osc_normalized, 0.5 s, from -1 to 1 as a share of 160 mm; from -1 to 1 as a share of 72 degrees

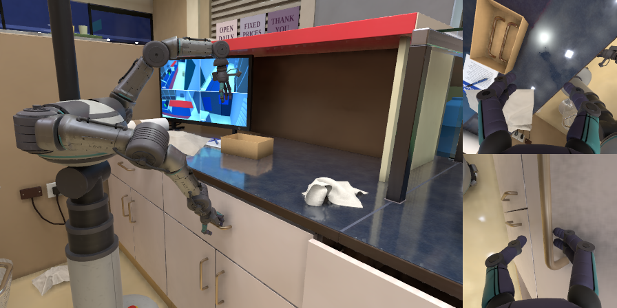R 381 52 655, 21 54 -82, 59 60 54, 32, tips 0 -22 96, 8 21 97, -8 21 97. L 384 313 1044, 13 6 -99, -19 -98 -8, 57, tips 0 35 96, 8 -33 97, -8 -33 97. Camera 499 -792 1113, -8 97 -25, 100 9 2

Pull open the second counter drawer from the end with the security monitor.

[-0.145, -0.147, -0.047, 0.000, 0.000, 0.000, 0.25, 0.000, 0.000, 0.000, 0.000, 0.000, 0.000, 0.000, 0.000, 0.000, 0.326, 0.262, -0.577, 0.058, -0.110, -0.155, 0.15, 0.000, -0.058, 0.001, 0.000, 0.040, 0.000, 0.000, 0.040, 0.000]
